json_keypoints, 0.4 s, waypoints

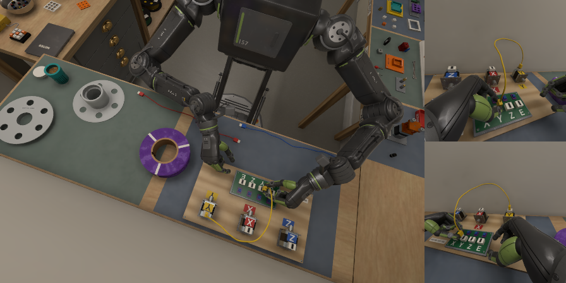R 512 50 81, 7 71 -70, 100 -5 5, 14, tips 15 27 124, 15 67 126, 7 44 74, -10 40 66, -22 39 60. L 544 199 61, 1 -76 -65, -100 1 -3, 4, tips 14 -33 125, 16 -57 126, 6 -45 63, -10 -43 56, -22 -42 51. Base. Camera 688 5 717, -35 -5 -94, -33 94 7
{"right": {"points": [503.1, -35.1, 164.4, 494.8, 51.3, 79.8, 528.4, 49.7, 81.5], "thumb": [15.0, 26.9, 124.4], "index": [15.1, 67.2, 125.5], "middle": [6.6, 43.9, 74.3], "ring": [-9.7, 39.9, 66.0], "little": [-21.6, 39.2, 59.7]}, "left": {"points": [543.3, 289.7, 139.3, 532.6, 198.7, 60.9, 556.2, 198.5, 61.5], "thumb": [14.1, -32.5, 124.8], "index": [15.9, -57.2, 125.5], "middle": [6.5, -45.0, 62.5], "ring": [-10.4, -43.4, 55.5], "little": [-21.9, -41.6, 50.9]}, "base": [0.0, 0.0, 0.000]}

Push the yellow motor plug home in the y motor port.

{"right": {"points": [502.8, -34.9, 164.5, 494.5, 51.5, 79.9, 528.1, 49.8, 81.6], "thumb": [14.6, 26.9, 124.4], "index": [15.0, 67.6, 125.5], "middle": [6.5, 43.9, 74.4], "ring": [-9.8, 39.8, 65.9], "little": [-21.2, 38.5, 59.2]}, "left": {"points": [542.5, 288.4, 137.1, 533.7, 197.8, 58.3, 553.7, 197.5, 59.0], "thumb": [15.6, -46.6, 120.8], "index": [18.1, -44.4, 120.8], "middle": [6.4, -45.0, 62.5], "ring": [-10.6, -43.7, 55.1], "little": [-21.3, -40.8, 51.5]}, "base": [0.0, -0.1, 0.000]}
